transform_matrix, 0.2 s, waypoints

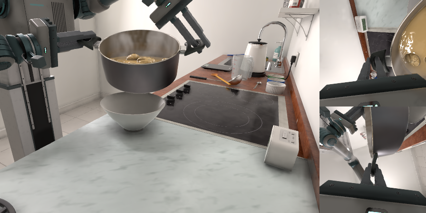R 421 -82 249, 25 96 11, -39 20 -90, 12. L 757 30 246, 60 34 -72, -76 -2 -64, 18. Camera 937 -602 311, -41 83 -38, 89 46 4
right matrix: 0.887 -0.386 0.253 0.421 -0.187 0.201 0.962 -0.082 -0.422 -0.900 0.106 0.249; gripper: 0.012
left matrix: 0.236 -0.765 0.600 0.757 -0.940 -0.022 0.341 0.030 -0.247 -0.644 -0.724 0.246; gripper: 0.018

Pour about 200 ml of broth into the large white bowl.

right matrix: 0.869 -0.418 0.266 0.422 -0.175 0.243 0.954 -0.084 -0.463 -0.875 0.138 0.253; gripper: 0.000
left matrix: 0.243 -0.768 0.593 0.756 -0.930 -0.011 0.367 0.027 -0.275 -0.641 -0.717 0.252; gripper: 0.000
